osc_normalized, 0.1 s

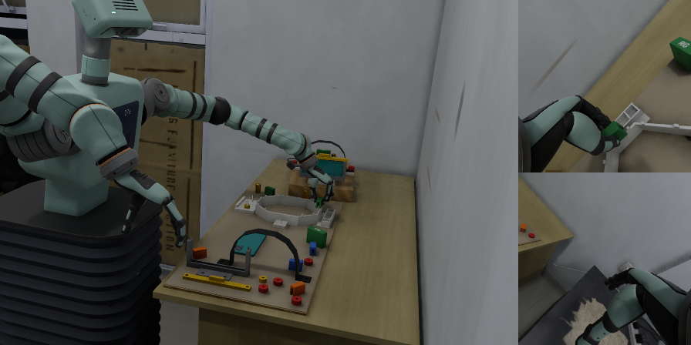R 391 -400 306, 0 0 -100, 100 0 0, 81, tips 13 -10 103, 18 89 104, 3 90 105. L 558 500 79, 1 -1 -100, -100 3 -1, 12, tips 14 -24 105, 18 -48 106, 4 -49 105. Base. Camera 752 -1147 685, -23 92 -30, 96 26 6

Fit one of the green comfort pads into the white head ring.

[0.000, 0.000, 0.000, 0.000, 0.000, 0.000, -1.00, 0.000, 0.000, 0.000, 0.000, 0.000, 0.000, 0.000, 0.000, 0.000, 0.012, 0.001, -0.004, -0.027, -0.001, 0.027, 0.99, 0.000, 0.000, 0.000, 0.000, 0.000, 0.000, 0.000, 0.000, 0.000, 0.000, 0.000, 0.000]
